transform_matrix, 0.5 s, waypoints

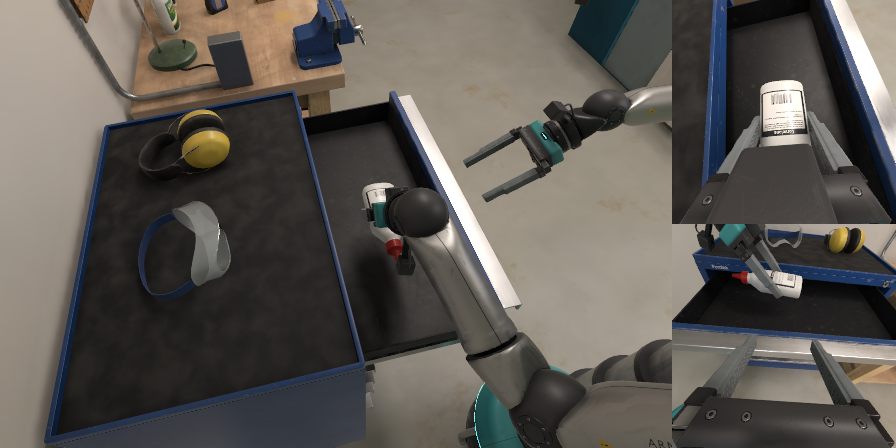R 401 -164 126, 62 60 -51, 70 -71 0, 80. L 526 -12 111, 45 -44 -78, -75 -65 -6, 63. Camera 330 393 710, 35 -46 -82, -84 -54 -6
right matrix: 0.363 0.700 0.616 0.401 0.358 -0.714 0.601 -0.164 0.860 0.003 -0.510 0.126; gripper: 0.080
left matrix: 0.481 -0.754 0.447 0.526 -0.616 -0.654 -0.440 -0.012 0.624 -0.064 -0.779 0.111; gripper: 0.063

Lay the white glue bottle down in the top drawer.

right matrix: 0.405 0.709 0.578 0.391 0.409 -0.705 0.579 -0.189 0.818 0.002 -0.576 0.067
left matrix: 0.527 -0.711 0.466 0.523 -0.532 -0.703 -0.472 -0.023 0.663 0.001 -0.748 0.053; gripper: 0.059
